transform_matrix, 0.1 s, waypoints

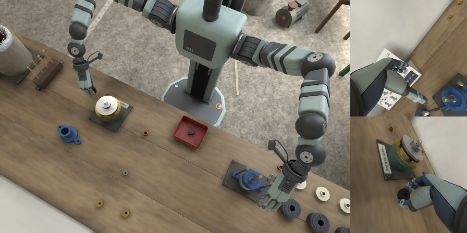R 473 -369 38, 1 1 -100, 82 57 1, 23, tips 13 21 104, 20 57 105, 5 56 105, -8 34 48. L 567 448 244, -1 1 -100, -100 0 1, 81, tips 13 10 103, 18 -89 104, 3 -89 105, -11 -90 102. Base. Camera 765 198 994, -35 -16 -92, -47 88 3
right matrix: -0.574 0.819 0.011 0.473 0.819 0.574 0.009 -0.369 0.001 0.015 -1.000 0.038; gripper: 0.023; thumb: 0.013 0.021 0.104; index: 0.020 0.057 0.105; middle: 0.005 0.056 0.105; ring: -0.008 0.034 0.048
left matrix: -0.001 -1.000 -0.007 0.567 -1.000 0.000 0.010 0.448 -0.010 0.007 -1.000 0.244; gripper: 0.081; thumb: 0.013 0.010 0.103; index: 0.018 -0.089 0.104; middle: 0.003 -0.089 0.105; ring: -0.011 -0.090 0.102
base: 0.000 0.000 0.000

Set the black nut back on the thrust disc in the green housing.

right matrix: -0.582 0.813 0.011 0.473 0.813 0.582 0.010 -0.368 0.002 0.014 -1.000 0.047; gripper: 0.009; thumb: 0.014 0.035 0.101; index: 0.019 0.050 0.103; middle: 0.005 0.049 0.103; ring: -0.008 0.035 0.047
left matrix: 0.000 -1.000 -0.001 0.566 -1.000 0.000 0.000 0.448 0.000 0.001 -1.000 0.244
